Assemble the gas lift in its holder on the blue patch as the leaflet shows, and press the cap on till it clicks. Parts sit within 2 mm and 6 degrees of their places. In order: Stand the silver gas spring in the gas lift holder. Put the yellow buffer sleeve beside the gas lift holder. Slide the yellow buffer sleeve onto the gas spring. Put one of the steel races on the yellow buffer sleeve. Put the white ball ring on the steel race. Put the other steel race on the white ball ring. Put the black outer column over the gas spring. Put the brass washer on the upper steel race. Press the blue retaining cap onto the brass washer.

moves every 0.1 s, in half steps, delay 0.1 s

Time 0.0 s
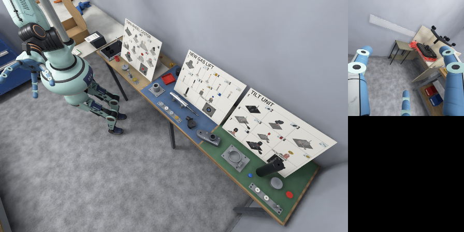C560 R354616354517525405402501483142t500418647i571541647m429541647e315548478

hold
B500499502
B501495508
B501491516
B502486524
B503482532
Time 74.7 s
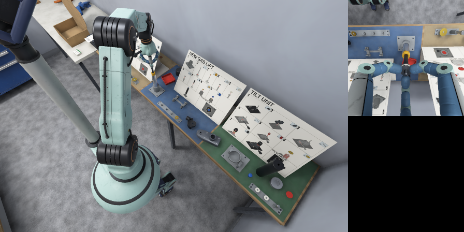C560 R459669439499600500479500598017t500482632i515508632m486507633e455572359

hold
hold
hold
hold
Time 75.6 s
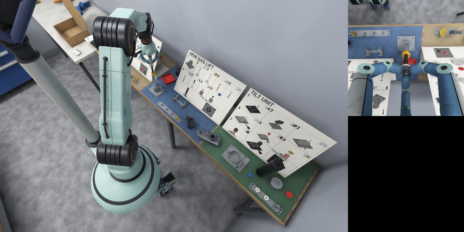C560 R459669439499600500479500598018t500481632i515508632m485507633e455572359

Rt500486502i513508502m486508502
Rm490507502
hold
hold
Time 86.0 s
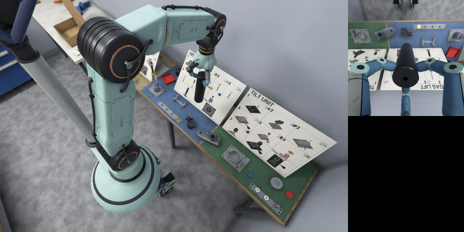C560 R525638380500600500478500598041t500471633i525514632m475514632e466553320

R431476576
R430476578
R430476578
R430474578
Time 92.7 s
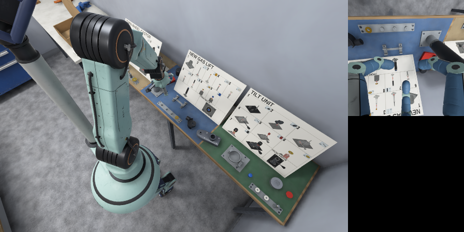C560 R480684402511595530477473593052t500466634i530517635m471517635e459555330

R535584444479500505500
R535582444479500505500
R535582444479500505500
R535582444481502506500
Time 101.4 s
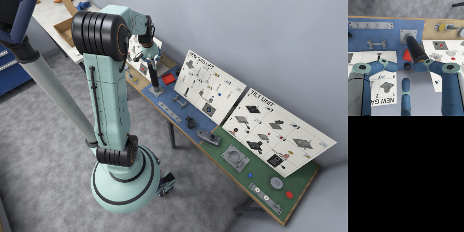C560 R465659428503598519475482595034t500475632i522513632m478512633e455556335

R547500399524494483500
R551502401517494483500
R554504403507496483500
R555510409498496486500
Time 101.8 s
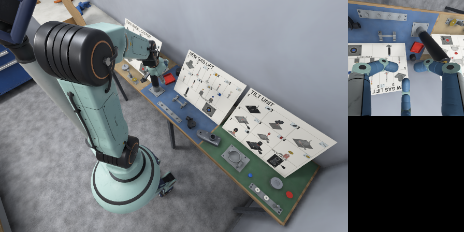C560 R478658404513590541466465587034t500475632i522513632m478512633e453549310

R558514411491496489500
R562518412486498488500
R565522416484496488500
R568528421481496492500
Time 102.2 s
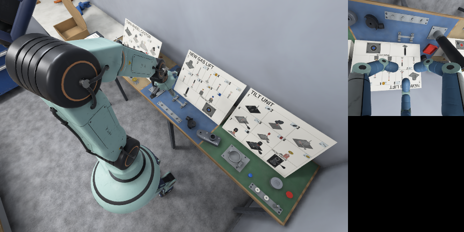C560 R489660386520589540461470587034t500475632i522513632m478512633e449548300

R572534423480496493500
R575538426482496494500
R574540430482496494500
R576544431482496497500
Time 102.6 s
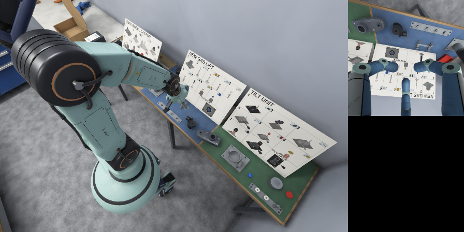C560 R506668367525592529456485588034t500475632i522513632m478512633e450548303

R576544431482496497500
R577544432484496498500
R576544431486496500500
R576546431486494500500
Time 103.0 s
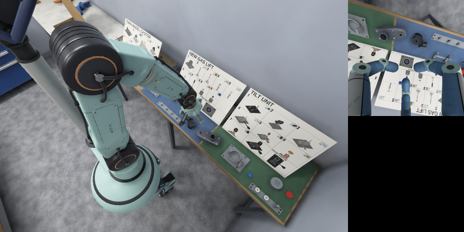C560 R521676353526594520452495588034t500475632i522513632m478512633e460550311

R576546431487494501500
R577546432487494501500
R577546432488494499500
R576546431491494499500
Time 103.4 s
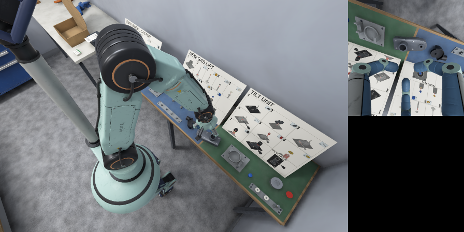C560 R539687336525596511448504585034t500475632i522513632m478512633e476555314

R575546433491494499500
R576548431491494499500
R576546431492494497500
R576546431492494497500
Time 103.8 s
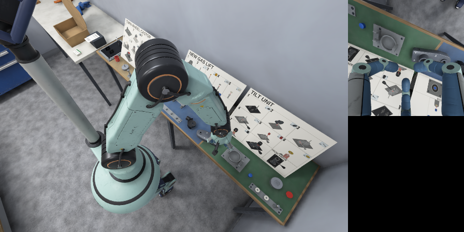C560 R556696321525597506444510582034t500475632i522513632m478512633e492563313

R575546433494494498500
R575546433493494503500
R577546432493494510500
R577546432494494518500
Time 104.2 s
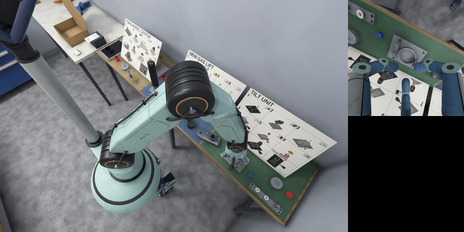C560 R572706306525597502440514579034t500475632i522513632m478512633e507574307

R577544432497492525500
R568538438499494526500
R556532449498494523500
R539522466498496516500
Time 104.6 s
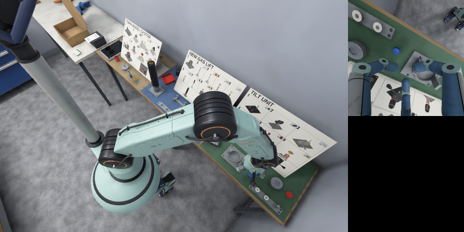C560 R588716291508600501434505575034t500475632i522513632m478512633e522592299

R519510484500498507500
R506502495
hold
hold
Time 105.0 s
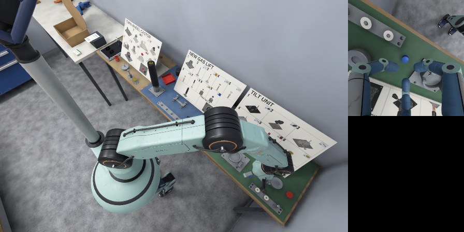C560 R593719286500600500432499574034t500475632i522513632m478512633e527601295

R502528501
R503552500
R503552500
R501542498
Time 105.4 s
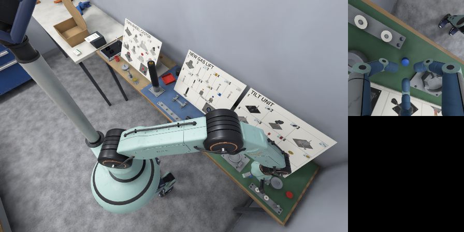C560 R594723286500600500432499574034t500475632i522513632m478512633e529604295

R500534500498502499500
R500530500
R500520500
R500508500
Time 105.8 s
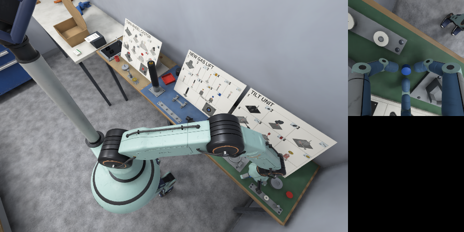C560 R594732286500600500433500574034t500475632i522513632m478512633e531610295

hold
hold
hold
R500498500t500506500i496498500m504498500
R503498500
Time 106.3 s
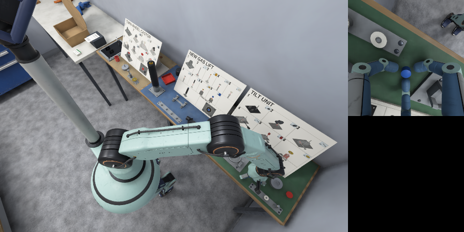C560 R594734286500600500433500574034t500475632i522513632m478512633e531611295

R503498500i496498500m504498500
Rt500503500i496497500m504498500
Rt500503500i496497500m504498500
Rt500503500i496497500m504498500
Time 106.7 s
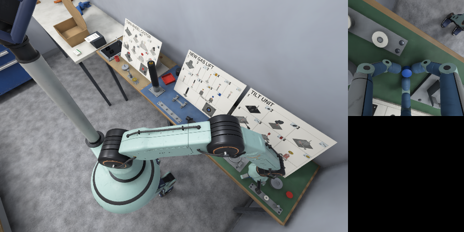C560 R594733286500600500433500574023t500481632i517510633m483510633e531611295

Rt500504500i496498500m504498500
Rt500504500i499500500m501500500
Rt500502498i495497497m505497497
R500494500501500498500t500508493i485492488m515492488
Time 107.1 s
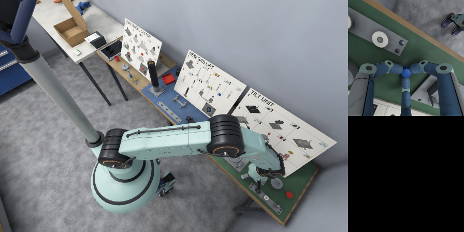C560 R594733286500600500433500574017t500484633i515508633m486508633e531611295

R499464502500500490500t500515488i478487480m522487480
R499430504498500482500t500516488i477488479m523487479
R501408513499502474500
R501400520499504467500
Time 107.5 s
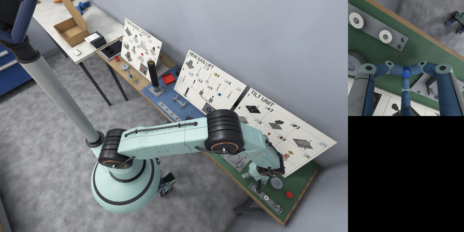C560 R595725287508600499433506574014t500485631i513507632m486507632e528602296

R490400532500506468500i478487480
R476406544502506472500
R455424556505506476500
R438444566507506483500
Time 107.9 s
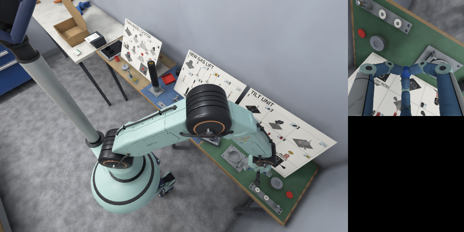C560 R593703293531595499439520577014t500485631i513507632m486507632e514581301

R429458572509506494500
R428464571509506501500
R425466572509504504500
R424466573508504506500
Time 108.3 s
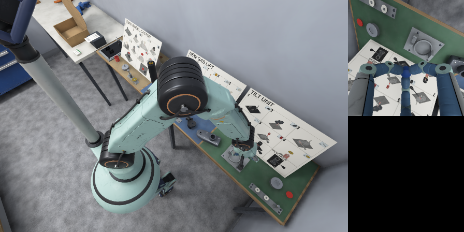C560 R578693308538593503445520581014t500485631i513507632m486507632e499567308

R425466574510506507500
R425466574510506507500
R426466573510504507500
R425466574511504505500
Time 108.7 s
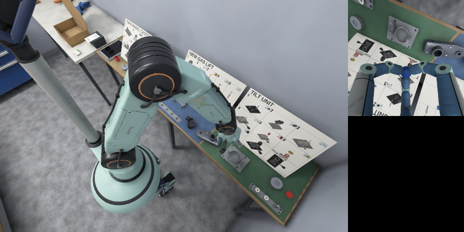C560 R563686322536593507447514584014t500485631i513507632m486507632e485559312

R426466573511506505500
R424464573511506505500
R426466573512504504500
R425466574512504504500
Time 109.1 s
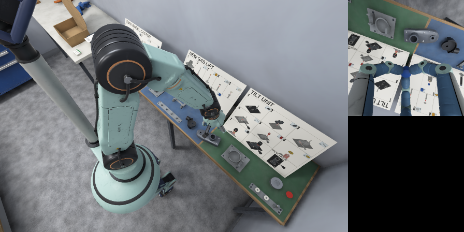C560 R544677340533593513451505587014t500485631i513507632m486507632e470553313

R426468573514504505500
R426470577514504505500m524489479
R427472578514504505500
R428474581515504506500
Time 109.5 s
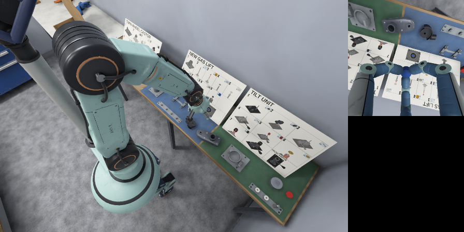C560 R527670357532592521454495589014t500485631i513507632m486507632e458550310

R429478580516504509500
R429480582515504510500
R430480585515502510500
R429484587515502510500
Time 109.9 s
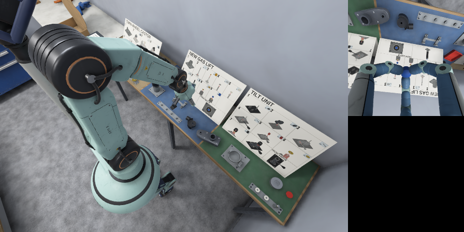C560 R511665374528591530458483589014t500485631i513507632m486507632e453549307

R432486586515504510500
R430488588514504512500
R432492589508502513500
R432492592503502517500
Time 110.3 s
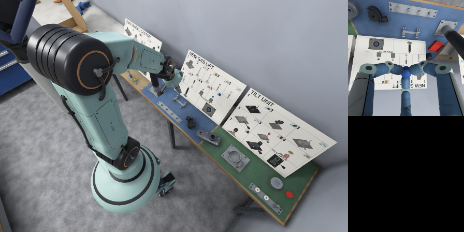C560 R498662390523590538462473588014t500485631i513507632m486507632e453549309

R434494593494504518500
R436494594484506518500
R435494596476506520500
R434494593472506519500
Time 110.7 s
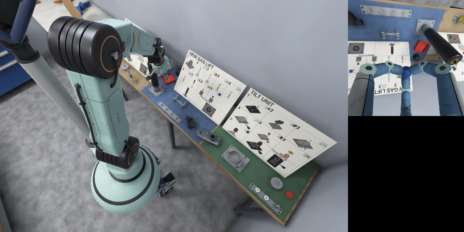C560 R481660412512593533469472591014t500485631i513507632m486507632e456552322

R435494591470506515500
R438494588470506511500
R446496577474506509500
R458496559479504505500
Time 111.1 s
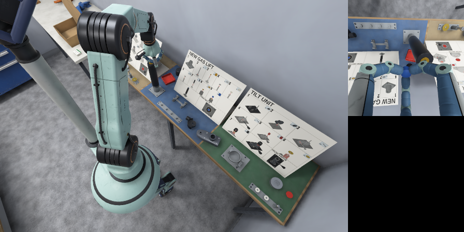C560 R466659431503599510476491597014t500485631i513507632m486507632e456562345

R476498534488502504500
R491498513
hold
hold
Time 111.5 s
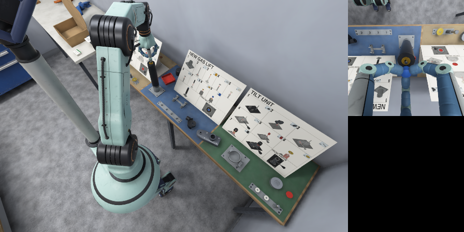C560 R459659439500600500478500598014t500485631i513507632m486507632e454570357

hold
hold
R498518499
R497532498
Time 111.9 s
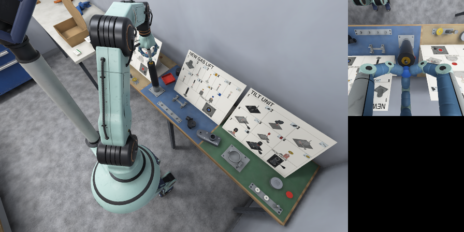C560 R459659439500600500478500598014t500485631i513507632m486507632e454569356

R497530498
R498520499
R500514500
R500514500
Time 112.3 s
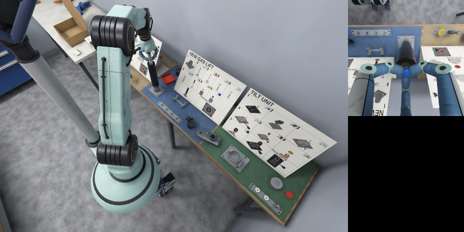C560 R459664439500600500478500598014t500485631i513507632m486507632e454570358

R500514500
R500514500
R500510500
hold
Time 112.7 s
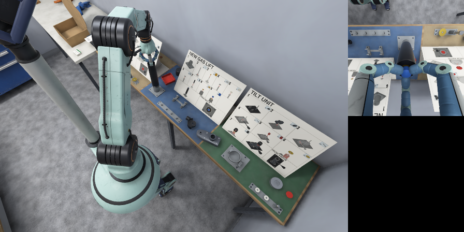C560 R459667439500600500478500598014t500485631i513508632m486507632e454571358

Rt500515489m525490479
hold
hold
R500512500
R500516500
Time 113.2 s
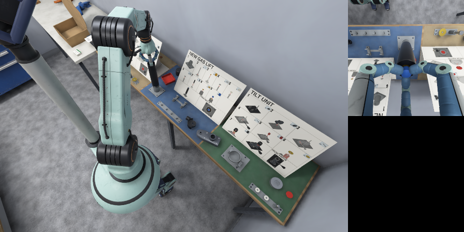C560 R459667439500600500478500598014t500486631i513508632m486507632e454571358

R500520500
R500522500
R500524500m523487480
R500522500
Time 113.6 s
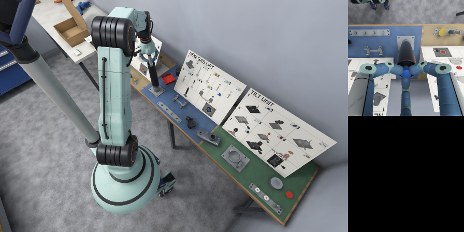C560 R459667439500600501478499598014t500485631i513508631m486507631e454571358

R500516500
R500508500
R500502500
R500496500
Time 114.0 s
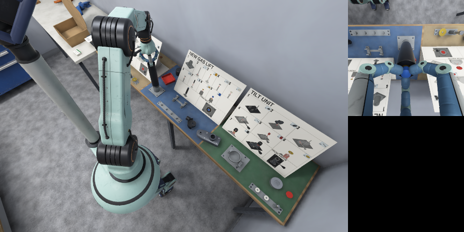C560 R459667439500600501478499598014t500485631i513507631m486507631e454571358

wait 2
Rt500512492i482490486m518490486
Rt500504497i493496496m507496496
Rt500499500i501500500m499500500
Rt500497500i503502500m497502500
Rt500495500i504503500m496503500
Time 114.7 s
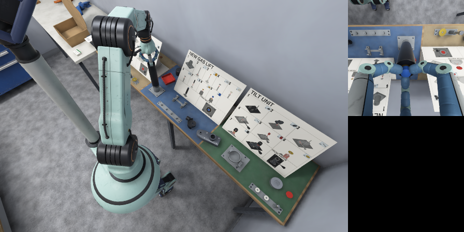C560 R459667439500600500478500598017t500483632i514507632m485507632e454571358

Rt500484501i515509501m486509501
Rt500482507i520512512m481512512
R500500500t500467515i525515513m475515513
Rt500468512i531518510m469518510
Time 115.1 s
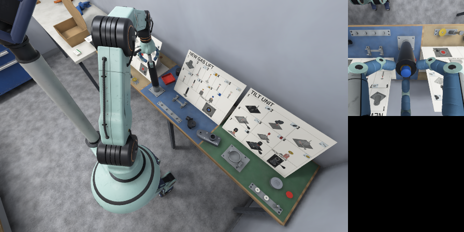C560 R459667439500600500478500598054t500466637i531518640m469517640e454571358

Rt500464506i535520504m465521504
Rt500473501i523513502m477514502
Rt500482499i515509499m486509499
Rm495503499
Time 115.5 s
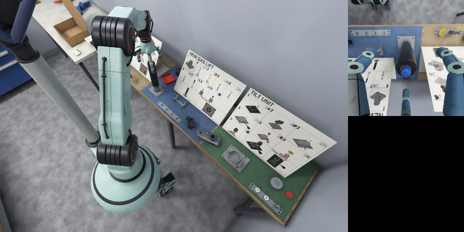C560 R459667439500600500478500598138t500423647i567539647m433539647e454571358

hold
Rt500499500
hold
R500496500
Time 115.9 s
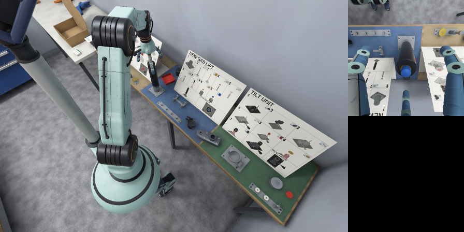C560 R459667439500600500478500598142t500418647i571541646m430541647e454571358

R500468500
R500440497
R497434483511500498500
R496440468522500496500
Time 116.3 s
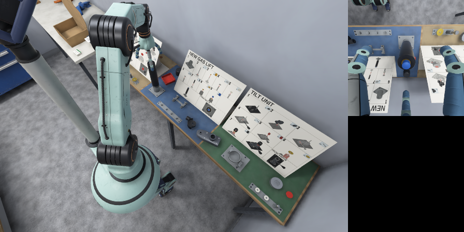C560 R459660439500600500478500598142t500418647i571541646m430541647e454569356

R494452454530500496500
R494468449532500496500
R494476449534500497500
R493478451534500497500
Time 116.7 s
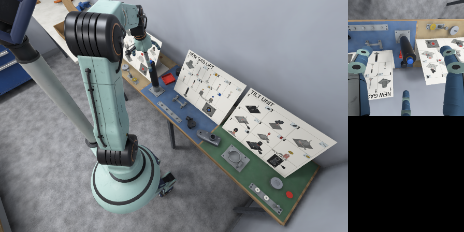C560 R458649429503597525478477595142t500418647i571541646m430541647e453557336

R494482459528500495500
R495488469520500497500
R499494484510500500500
R501498496
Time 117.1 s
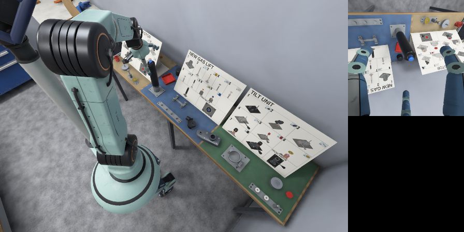C560 R456645421505590543477459589142t500418647i571541646m430541647e452550318

R500500500500500500500
hold
hold
hold
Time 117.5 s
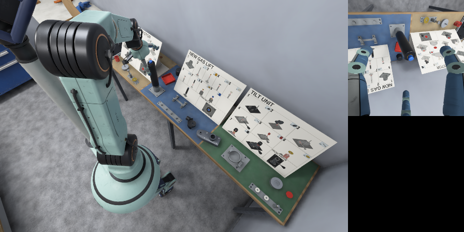C560 R456645421505590543477459588142t500418647i571541646m430541647e452550316

hold
hold
hold
hold
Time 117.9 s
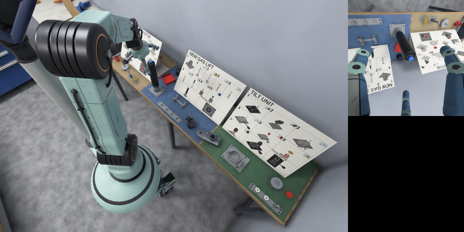C560 R457645421505590543477459588142t500418647i571541646m430541647e452550316

hold
hold
hold
hold
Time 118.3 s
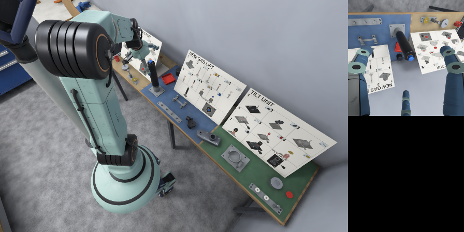C560 R457645421505590543477459588142t500418647i571541646m430541647e452550316

done
